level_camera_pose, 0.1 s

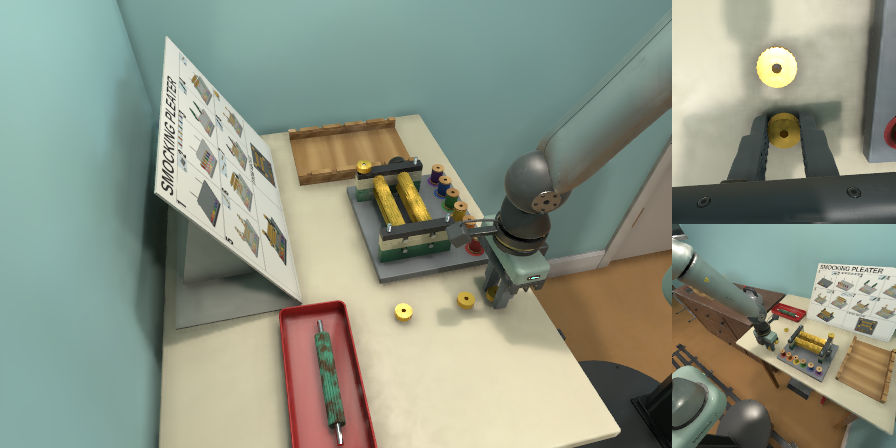R 241 598 444, 0 100 0, -22 0 98, 24. Camera 612, -1 71 71, 100 1 0
R560650361500600500478500598024

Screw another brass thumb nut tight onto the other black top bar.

R560647361500600500478500598000
